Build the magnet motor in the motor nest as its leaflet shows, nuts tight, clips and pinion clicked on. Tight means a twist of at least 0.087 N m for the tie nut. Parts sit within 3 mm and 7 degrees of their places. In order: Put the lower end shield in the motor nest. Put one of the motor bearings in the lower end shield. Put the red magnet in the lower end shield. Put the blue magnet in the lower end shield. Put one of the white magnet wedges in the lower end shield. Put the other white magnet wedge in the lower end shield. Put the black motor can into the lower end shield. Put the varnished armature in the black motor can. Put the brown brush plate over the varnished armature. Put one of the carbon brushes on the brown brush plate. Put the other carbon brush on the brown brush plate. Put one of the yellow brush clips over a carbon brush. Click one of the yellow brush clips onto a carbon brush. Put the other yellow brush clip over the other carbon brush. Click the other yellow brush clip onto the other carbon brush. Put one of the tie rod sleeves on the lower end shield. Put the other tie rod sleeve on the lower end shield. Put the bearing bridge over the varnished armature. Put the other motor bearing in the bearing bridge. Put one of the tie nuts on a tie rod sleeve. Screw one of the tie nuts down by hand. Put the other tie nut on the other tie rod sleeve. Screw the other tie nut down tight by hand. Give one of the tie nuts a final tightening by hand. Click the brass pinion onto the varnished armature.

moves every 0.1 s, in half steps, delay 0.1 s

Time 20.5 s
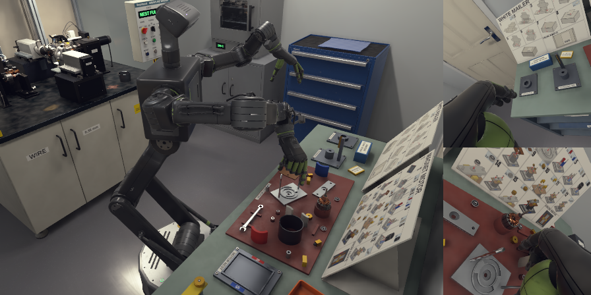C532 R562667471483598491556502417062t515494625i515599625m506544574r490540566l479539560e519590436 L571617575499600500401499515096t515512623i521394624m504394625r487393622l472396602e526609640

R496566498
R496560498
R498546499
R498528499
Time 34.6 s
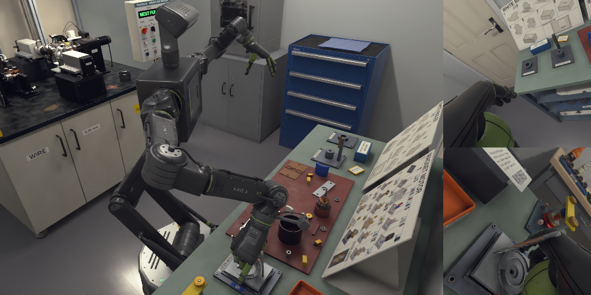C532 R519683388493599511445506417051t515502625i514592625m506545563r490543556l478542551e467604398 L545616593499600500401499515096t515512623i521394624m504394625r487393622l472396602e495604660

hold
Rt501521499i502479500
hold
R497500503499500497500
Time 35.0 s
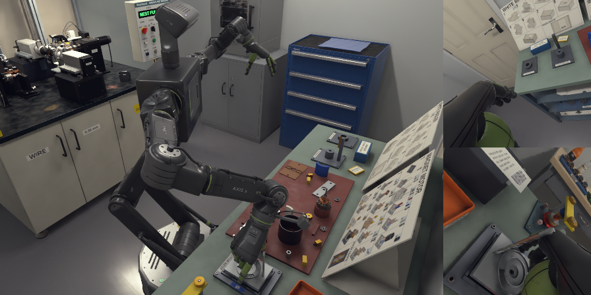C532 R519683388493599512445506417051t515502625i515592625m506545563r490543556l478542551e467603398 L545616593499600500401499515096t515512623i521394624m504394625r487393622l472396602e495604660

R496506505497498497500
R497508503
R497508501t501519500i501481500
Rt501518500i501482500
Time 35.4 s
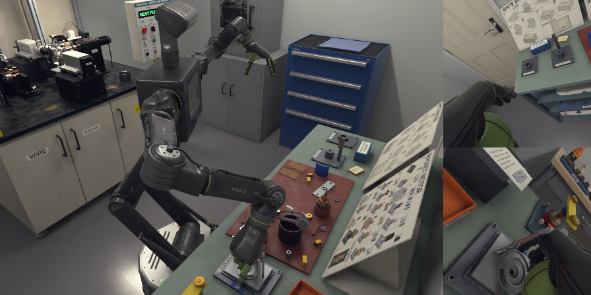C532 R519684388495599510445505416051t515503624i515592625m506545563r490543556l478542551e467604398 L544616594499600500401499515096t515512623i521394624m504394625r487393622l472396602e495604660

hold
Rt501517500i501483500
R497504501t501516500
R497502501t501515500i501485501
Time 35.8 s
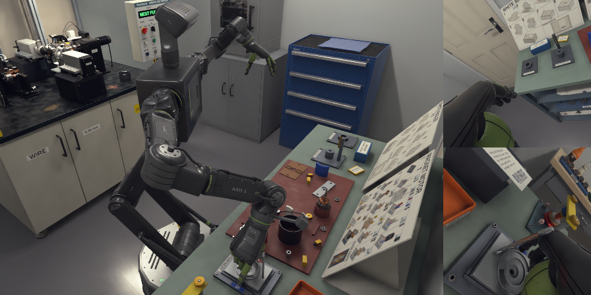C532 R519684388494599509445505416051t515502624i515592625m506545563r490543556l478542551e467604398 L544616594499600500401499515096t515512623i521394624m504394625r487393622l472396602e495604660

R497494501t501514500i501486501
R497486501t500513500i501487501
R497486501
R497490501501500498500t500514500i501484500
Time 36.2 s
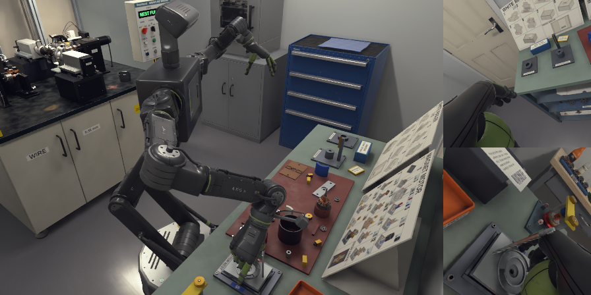C532 R519683388494599510445505416051t515503624i515593625m506545563r490543556l478542551e466604398 L545616593499600500401499515096t515512623i521394624m504394625r487393622l472396602e495604660

Rt500515500
hold
R499496502t500514501i500486501
R498500499t500512501i500488501
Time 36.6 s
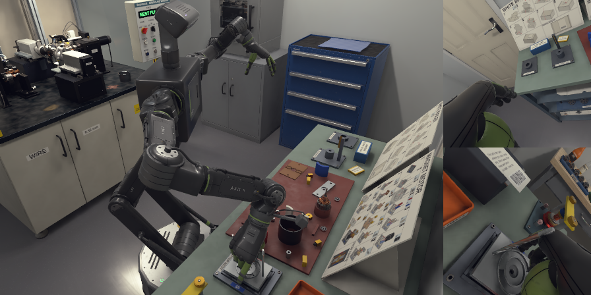C532 R519683389495599510446506416051t515502624i515592625m506545563r490543556l478542551e466604398 L544616593499600500401499515096t515512623i521394624m504394625r487393622l472396602e495604660

R498506499501500503500i500489501
R497508501t501516500i501484501
R497508501t501524499i501476500
Rt501525498i502475499
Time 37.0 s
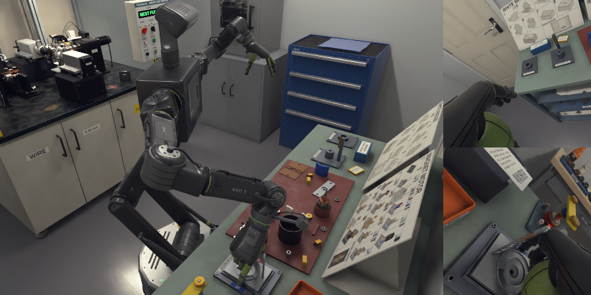C532 R519684388494599511445505416051t515502625i515592625m506545563r490543556l478542551e467604398 L544616594499600500401499515096t515512623i521394624m504394625r487393622l472396602e495604660

hold
hold
Rt501523499i502477500
R497506501t500516500i501484500
Rt500506500i500495500
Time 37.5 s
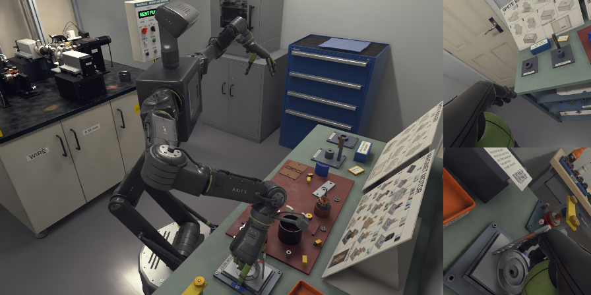C532 R519684388493599510445505416051t515503624i515592625m506545563r490543556l478542551e467604398 L544616594499600500401499515096t515512623i521394624m504394625r487393622l472396602e495604660

Rt500499500i500501500
Rt500497500i500503500
Rt500495500i500504500
Rt500492500i501507500m500499505r500498504l500500503
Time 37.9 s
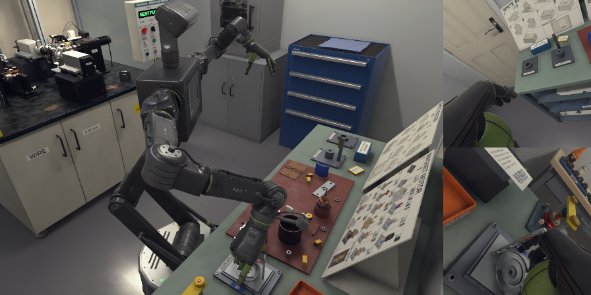C532 R519684388493599510446505416054t515500624i514594625m506545563r490543556l478542551e467604398 L544616594499600500401499515096t515512623i521394624m504394625r487393622l472396602e495604660

Ri501508500m500498507r500499504l500499503
Rt500497500m500498507r500498507l501498506
Ri500499501m500500506l500499503
R497486501t500501500i500497501m500500505r500500503l500500503
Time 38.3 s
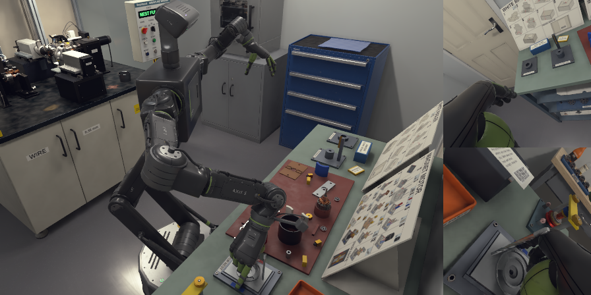C532 R519685388494599511445505416064t515493624i515603625m506543570r490541562l479540556e467604398 L544616593499600500401499515096t515512623i521394624m504394625r487393622l472396602e495604660

R497472501r500500502l500500502
R499454502i500498500r500500502
R499440502i500499500
R497432501r500500502l500500501
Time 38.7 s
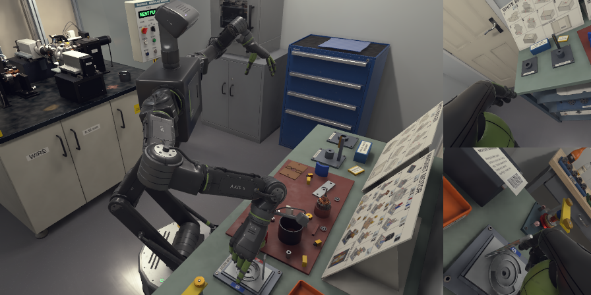C532 R519678388494599511446506416061t515494624i515599626m506543574r490541565l478540558e465604398 L544616594499600500401499515096t515512623i521394624m504394625r487393622l472396602e495604660

R497428501e481484499
R499426502e487484499
R499428502500500500500l501499501e489486500
R499442502
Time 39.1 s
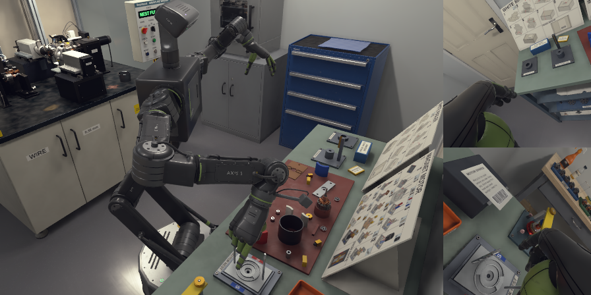C532 R519663388494599511446506416062t515495624i515599625m506543574r490541566l478540559e461601398 L544616594499600500401499515096t515512623i521394624m504394625r487393622l472396602e495604660

R499456502
R499476502
hold
hold
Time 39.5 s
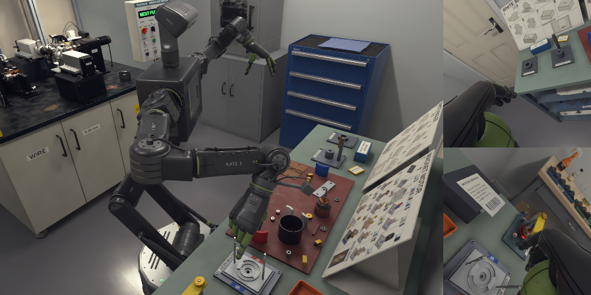C532 R519656389494599511446506416062t515495624i515599625m506543574r490540566l479539560e460599398 L544616594499600500401499515096t515512623i521394624m504394625r487393622l472396602e495604660

R498498499
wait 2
Rt500498500i500502500
Rt500496500i500504499
Rt500495499i500505499
Rt500496499i500504499
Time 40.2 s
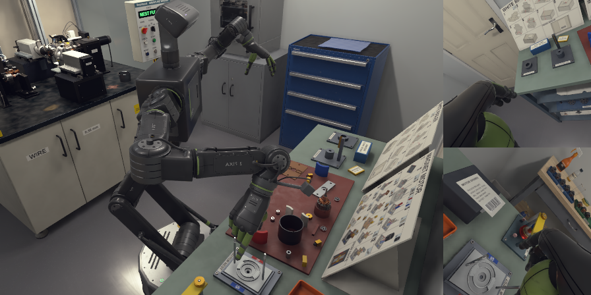C532 R518656388494599511446506416067t515491624i515602625m506543574r490540566l479539560e460599398 L544616594499600500401499515096t515512623i521394624m504394625r487393622l472396602e495604660

hold
hold
hold
hold
R509474510500496500500t500511501i500489501
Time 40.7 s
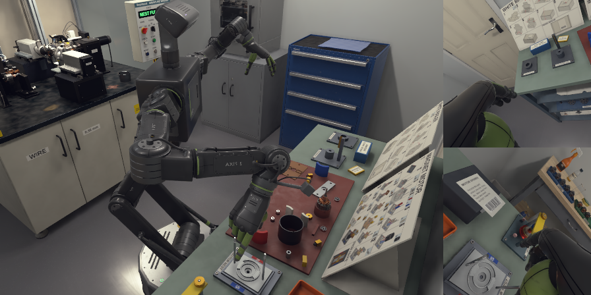C532 R518656388494599511446506416071t515488623i515605624m506543574r490540566l479539560e460599398 L544616594499600500401499515096t515512623i521394624m504394625r487393622l472396602e495604660

R521452522500490500500
R545458543499480497500t500512500i500486498
R564480559497472497500t500509496i500487489
R577498571497468497500t500511490i501486483e568474518
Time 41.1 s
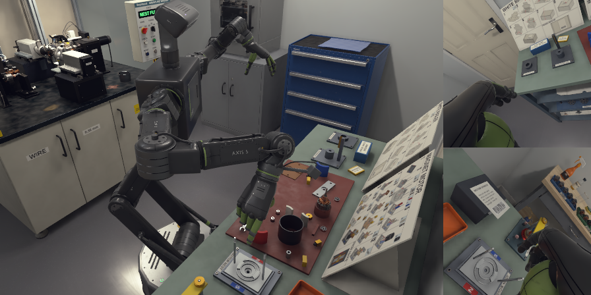C532 R525649395494599510455506411050t515501624i515590624m506543574r490541567l479539560e464597398 L544616593499600500401499515096t515512623i521394624m504394625r487393622l472396602e495604660

R578512572499468497500t501512483i501489486e573478522
R579516570499466497500t501510486i501490493e574482526
R577516569499466497500t501511492i501490499e570486529
R575516570500466496500t501511497i501495500
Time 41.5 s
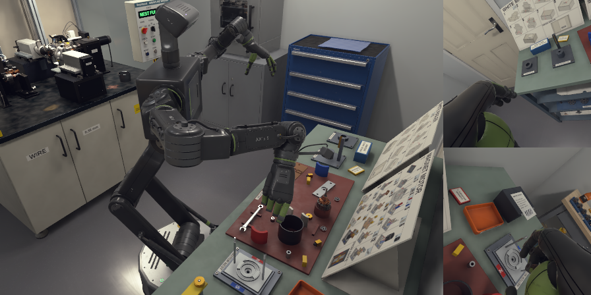C532 R543651410493600506479505402027t516516608i516574608m506543574r490541567l479539560e479592403 L545616594499600500401499515096t515512623i521394624m504394625r487393622l472396602e495604660

R575516570500466496500t501510499i501495500
R577514569498468495500t500500499i501498499r500500499l500500499
R577516569500468496500t500502499i501493497m500500498r500500497l500500498
R577516569500466496500t500501500i500498500m500501500r500499500l500501500e563500546
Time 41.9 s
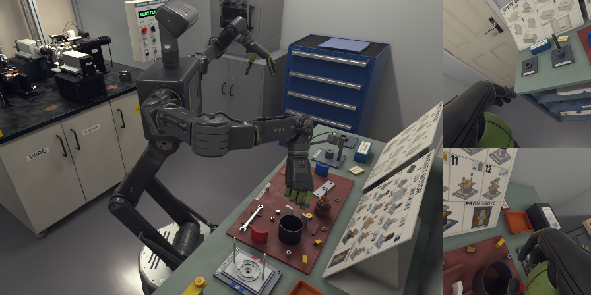C532 R560655425495600504503504400016t517524606i518567607m506543574r490540566l479539559e494591411 L544616594499600500401499515096t515512623i521394624m504394625r487393622l472396602e495604660

R577516569500466496500r500500501l500500501e560500549
R575516568500466496500i500499501m500500501r500500501l500500501e555504549
R575516568500466496500t501506498i501494498m500500498r500501498l500500498
R577514569500466494500t501501500i500501500m500500501r499500500l501500500
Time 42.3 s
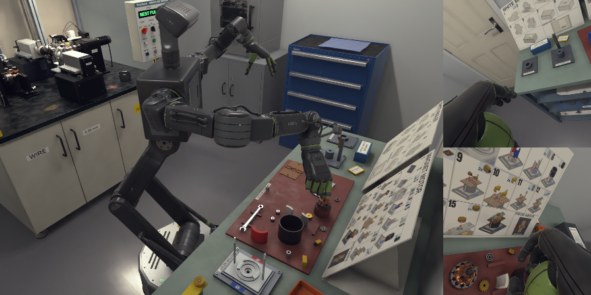C532 R577659440496600502528503404013t517527606i518565607m506544574r490540566l479539560e508592421 L545616594499600500401499515096t515512623i521394624m504394625r487393622l472396602e495604660

R578516567500468494500m500500501r500500501l500500501
R577518565502468496500t500498501l500500501
R573524563502468496500e539518557
R562540554502472496500
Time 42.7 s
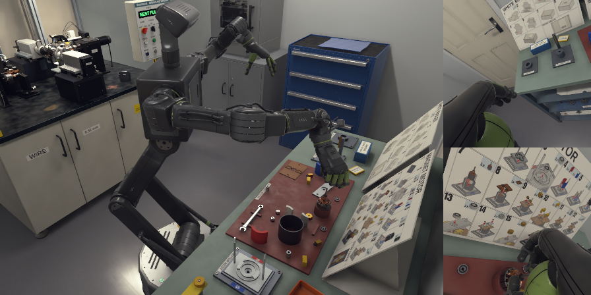C532 R594663455498600502551503414012t518528606i518566608m506543574r490540566l479539560e518596433 L545616594499600500401499515096t515512623i521394624m504394625r487393622l472396602e495604660

R550556542500478496500
R530560526500486496500
R513554510502494496500
R503534499501498498500
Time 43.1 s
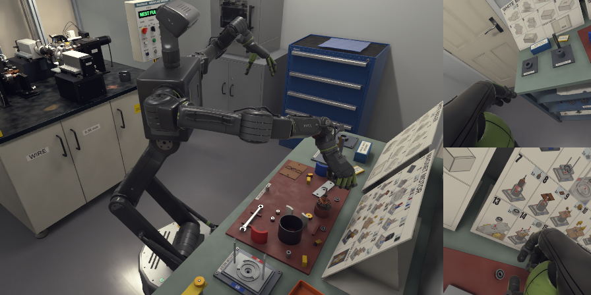C532 R604675464500600502562502422012t518528606i518566608m506543574r490540566l479539560e524603444 L545616594499600500401499515096t515512623i521394624m504394625r487393622l472396602e495604660

hold
hold
hold
hold
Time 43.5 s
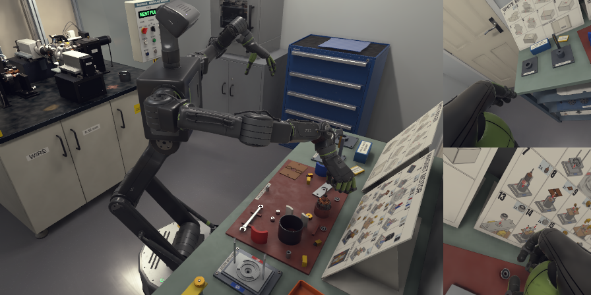C532 R604678463500600502563501422012t518528606i518566608m506543574r490540566l479539560e525606444 L544616594499600500401499515096t515512623i521394624m504394625r487393622l472396602e495604660

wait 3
R498498495
hold
R497500497
hold
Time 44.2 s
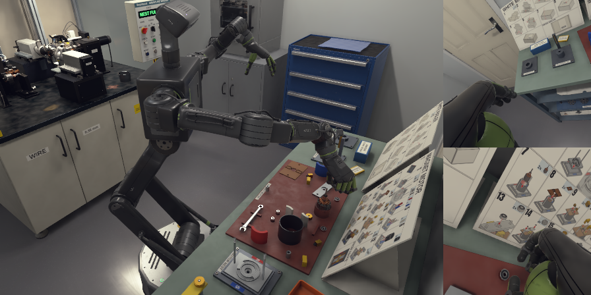C532 R604678463500600502563501422012t518528606i518566608m506543574r490540566l479539560e525606444 L545616594499600500401499515096t515512623i521394624m504394625r487393622l472396602e495604660

R496498498
R496500498
R496514498
R497530497
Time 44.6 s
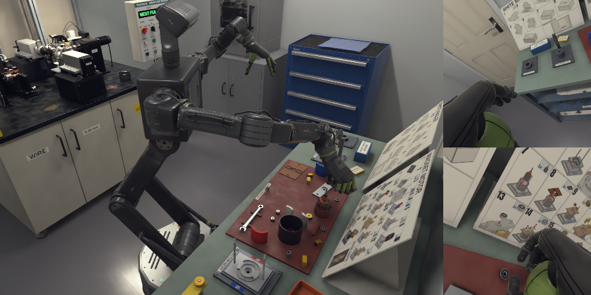C532 R604679463500600502563501422012t518528606i518566608m506543574r490540566l479539560e525606444 L545616594499600500401499515096t515512623i521394624m504394625r487393622l472396602e495604660

R499538497
R498536499e504516512
R498526499
R496514498
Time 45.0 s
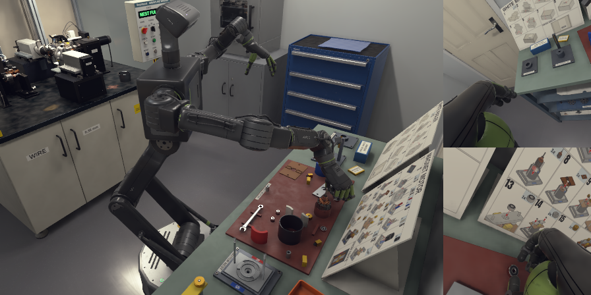C532 R604687463500600502563501422012t518528606i518566608m506543574r490540566l479539560e525610446 L545616594499600500401499515096t515512623i521394624m504394625r487393622l472396602e495604660

R496506498
hold
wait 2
Rt500505500i500495500
hold
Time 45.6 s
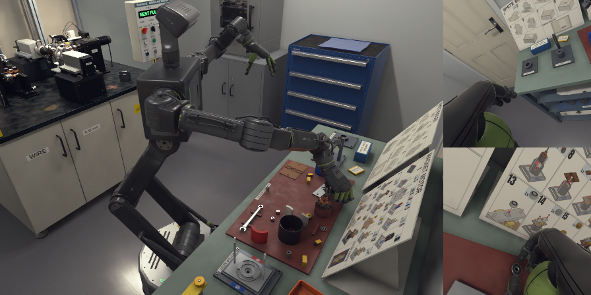C532 R604688463500600502563501422012t518528606i518566608m506543574r490540566l479539560e525611446 L545616594499600500401499515096t515512623i521394624m504394625r487393622l472396602e495604660

Ri500495500
Ri501495500
Rt500501500i501495500
Rt500502500i501495500
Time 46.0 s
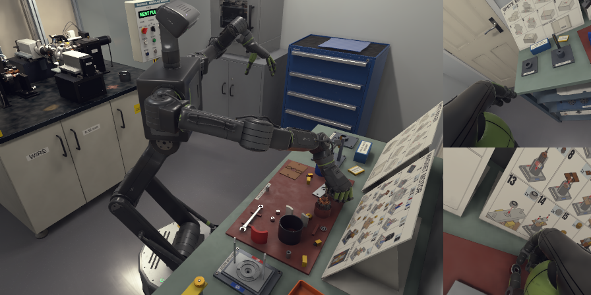C532 R604688463500600502563501422004t518533606i518561608m506543574r490540566l479539560e525611446 L545616594499600500401499515096t515512623i521394624m504394625r487393622l472396602e495604660

Rt500503500
Rt500503500i500499500
Rt500503500
Rt500500499i500498499r500500499
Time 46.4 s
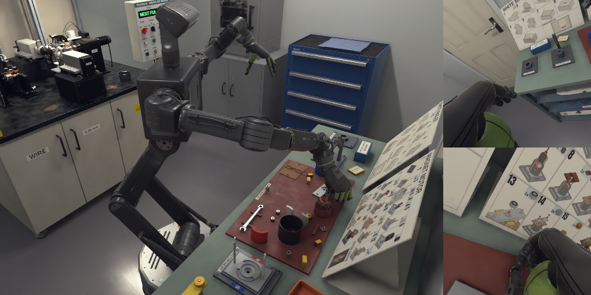C532 R604688463500600502563501422000t518535606i519556608m506543574r490540566l479539560e525611446 L545616594499600500401499515096t515512623i521394624m504394625r487393622l472396602e495604660

Rt500502498i500496498m500500497r500500497l500500498
Rt500499500i500499500m500501500r499500500l501500500
R496496498t500502499i500498499m500500499r500500499l500500499
R497490497t500501501i500502501m500500502r500500501l500500501
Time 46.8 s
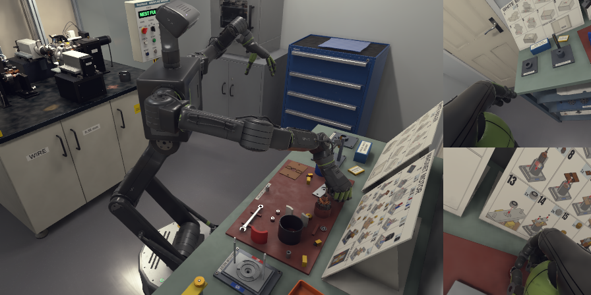C532 R604688463500600502563501422000t518537605i519554607m506544573r490540565l479539559e525611446 L545616594499600500401499515096t515512623i521394624m504394625r487393622l472396602e495604660

R499484497r500500501
R498478499
R498482499
hold
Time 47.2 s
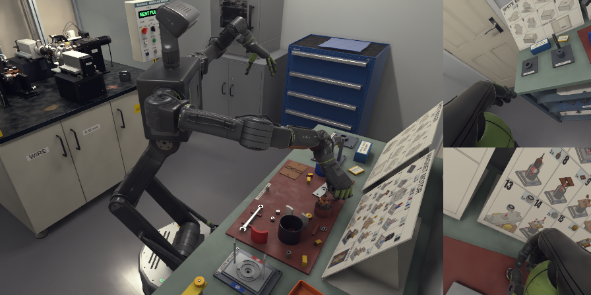C532 R604685463500600502563501422000t518538606i519556608m506543574r490540566l478539559e525610446 L545616594499600500401499515096t515512623i521394624m504394625r487393622l472396602e495604660

R496496498
hold
hold
R498484499t499490500i498510500
R498470499
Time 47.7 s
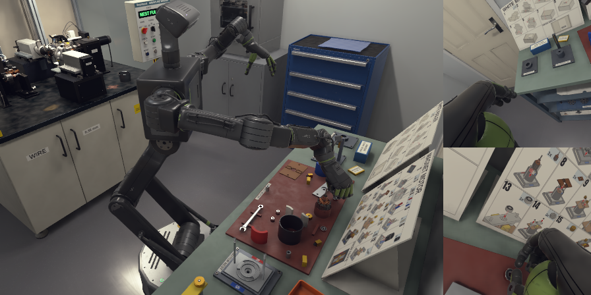C532 R604684463500600502563501422000t518538606i519556608m506543574r490540566l478539559e525609445 L545616594499600500401499515096t515512623i521394624m504394625r487393622l472396602e495604660

R499476497
Rt500497500
Ri500501500
R498498499
hold
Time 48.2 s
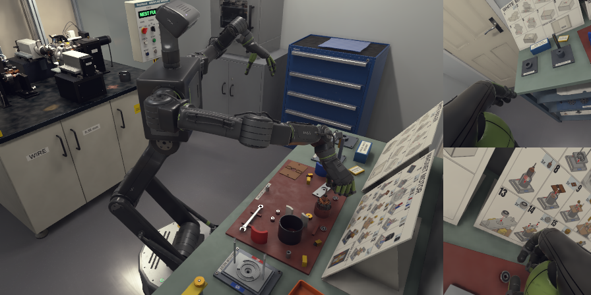C532 R604681463500600502563501422012t517528606i517566608m506543574r490540566l478539559e525607444 L545616594499600500401499515096t515512623i521394624m504394625r487393622l472396602e495604660

hold
R494486504
R491476507501500498500
R493480506
hold
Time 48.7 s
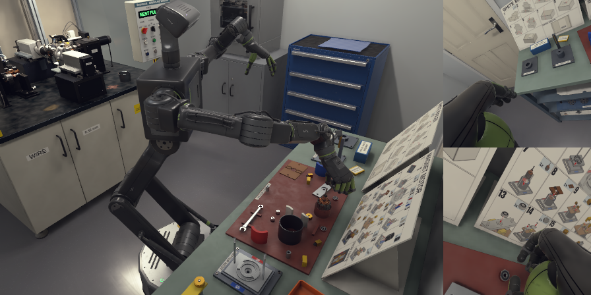C532 R603678464501600502563501422012t517528606i517566608m506543574r490540566l478539559e525606444 L545616594499600500401499515096t515512623i521394624m504394625r487393622l472396602e495604660

hold
hold
hold
R496516498
R496534498
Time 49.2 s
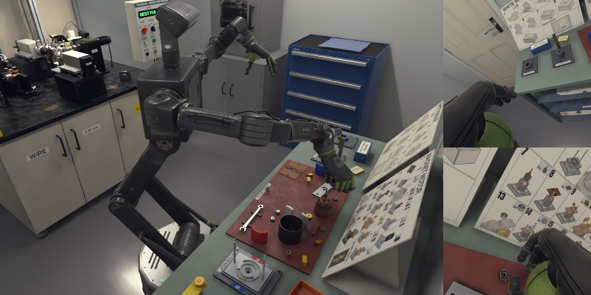C532 R603678464501600502563501422012t517528606i517566608m506543574r490540566l478539559e525605444 L545616594499600500401499515096t515512623i521394624m504394625r487393622l472396602e495604660

R496540498
R499536497e505516513
R499526497500500500500e502512510
R498516499e503514508
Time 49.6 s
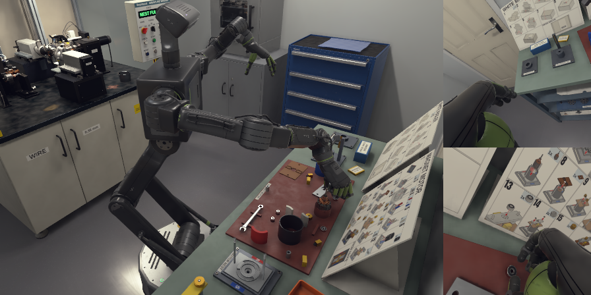C532 R603686464500600502563501422012t517528606i517566608m506543574r490540566l478539559e525610445 L545616594499600500401499515096t515512623i521394624m504394625r487393622l472396602e495604660

R496508498e502506505
Re501504503
hold
hold
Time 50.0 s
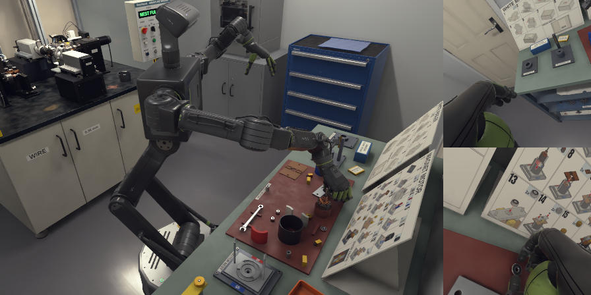C532 R603688464500600502563501422012t517528606i517566608m506543574r490540566l478539559e525611446 L545616594499600500401499515096t515512623i521394624m504394625r487393622l472396602e495604660

Rt500505500i500495500
hold
Ri500495500
Ri501495500
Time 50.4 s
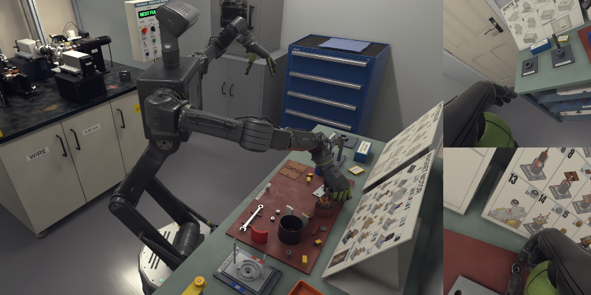C532 R603688464500600502563501422007t517531606i518563608m506543574r490540566l478539559e525611446 L545616594499600500401499515096t515512623i521394624m504394625r487393622l472396602e495604660

Ri500495500
Rt500501500i500496500
Rt500503500
Rt500503500
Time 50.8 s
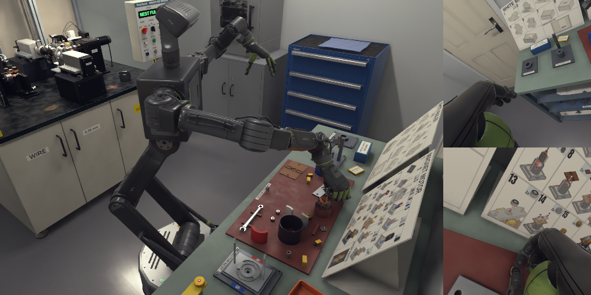C532 R603688464500600502563501422002t517533606i518558608m506543574r490540566l478539559e525611446 L545616594499600500401499515096t515512623i521394624m504394625r487393622l472396602e495604660

Rt500504500
Rt501500499i501497498m500500499r500500499
Rt500501500i500499500m500500501r501500500
Rt500500499i500498499m500500499r500500499
Rt500503498i500496498m500500497r500500497l501500497
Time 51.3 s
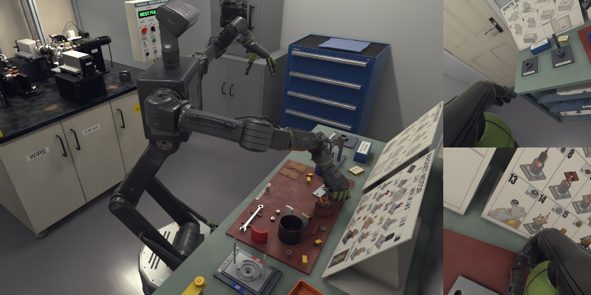C532 R603688464500600502563501422000t518537606i519556608m506543574r491540566l478539559e525611446 L545616594499600500401499515096t515512623i521394624m504394625r487393622l472396602e495604660

R498492499t500499500i500499500m500501500r499500500l501500500
R498486499t500500501i500502501m500500502l500500501
R497480497m500500502r500500502
R497480497m500500501
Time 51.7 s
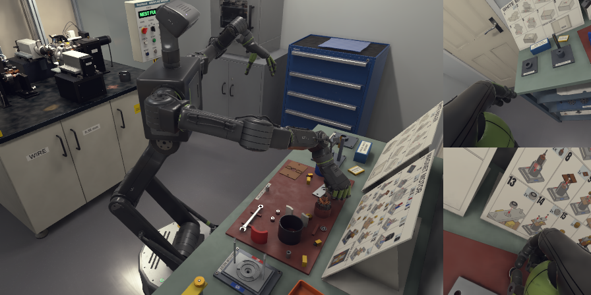C532 R603687464500600502563501422000t517537606i519555608m506543574r490540565l479539559e525611446 L545616594499600500401499515096t515512623i521394624m504394625r487393622l472396602e495604660

R498486499
hold
hold
hold
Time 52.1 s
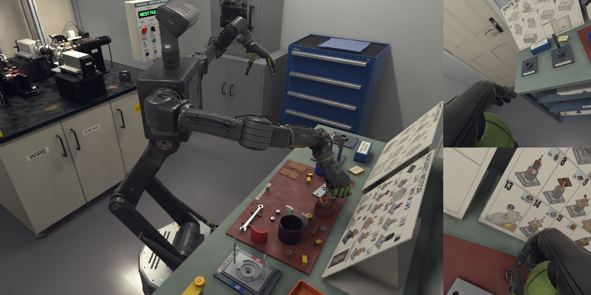C532 R603684464500600502563501422000t518537606i519556608m506544574r490540566l478539560e525609445 L545616594499600500401499515096t515512623i521394624m504394625r487393622l472396602e495604660

R497484497t500494500i499506500
R497470497t500490502i499510500
R496476498
Rt500495500
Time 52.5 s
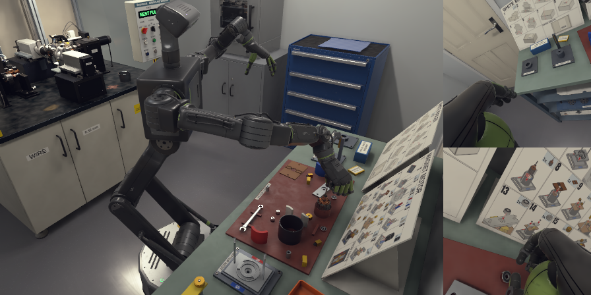C532 R603681464501600502563501422008t518530607i518564608m506544574r490540566l478539560e525608444 L545616594499600500401499515096t515512623i521394624m504394625r487393622l472396602e495604660

R498498499i499501500
Rt500500499
hold
hold
R496486498500484500500
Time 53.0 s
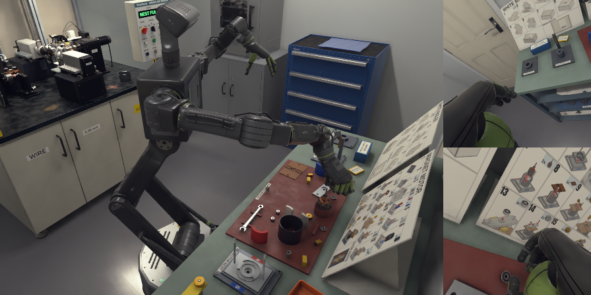C532 R603681464500600502563501422012t518528607i517566608m506544574r490540566l478539560e525607444 L545616594499600500401499515096t515512623i521394624m504394625r487393622l472396602e495604660

R496478498500466500500e486476472
R496480498500456500500
R496488500500450500500
R496490500500448500500
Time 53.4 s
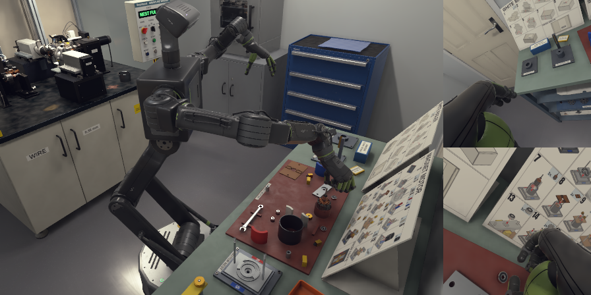C532 R603678464500600502577501437012t518528607i517566608m506544574r490540566l478539560e522604439 L544616594499600500401499515096t515512623i521394624m504394625r487393622l472396602e495604660

R496490500501448498500
R495492502503450499500
R495494502502450501500e484496476
R496502500500454500500
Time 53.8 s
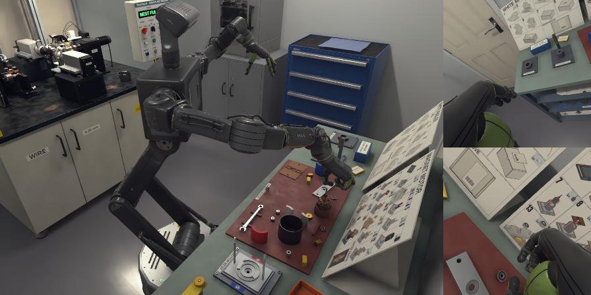C532 R602676465501600502596500470012t518528607i517566608m506544574r490540566l478539560e517603431 L545616594499600500401499515096t515512623i521394624m504394625r487393622l472396602e495604660

R496508498500462500500
R496510498500478500500
R499502497501492498500
R498498499
